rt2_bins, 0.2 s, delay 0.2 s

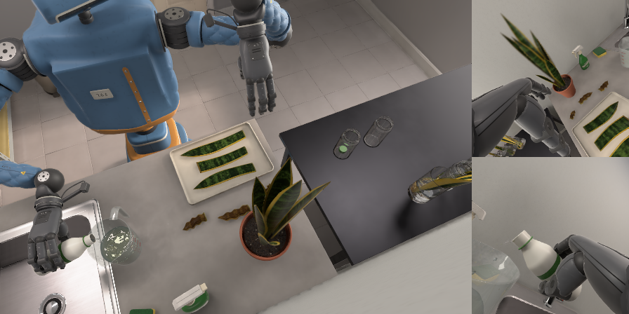R 654 -190 337, 79 1 -62, 62 -5 79, 38, tips 16 17 123, 26 69 125, 6 73 125, -15 76 121. L 424 384 543, 0 0 -100, -100 0 0, 96, tips 17 13 122, 29 -106 123, 6 -107 125, -18 -107 121. Camera 893 224 1134, -45 11 -89, 27 96 -1

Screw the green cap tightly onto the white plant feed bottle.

0 128 131 138 149 132 130 194 128 128 128 128 128 128 128 128 128 128 128 128 128 128 128 128 128 128 0 128 128 128 128 128 128 128 128 128 128 128 128
